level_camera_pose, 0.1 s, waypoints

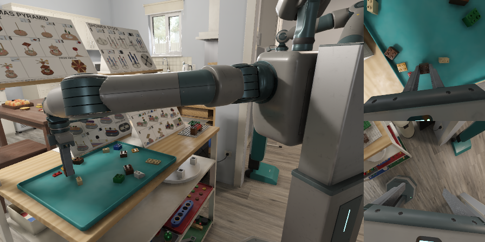R 580 153 1256, 0 100 0, 91 0 42, 128. L -451 419 711, 0 100 0, 68 0 -73, 31. Base. Camera 458, 0 30 95, 100 1 0
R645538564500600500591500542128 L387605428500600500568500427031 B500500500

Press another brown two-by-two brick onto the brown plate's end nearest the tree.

L399600440500600500569500427000
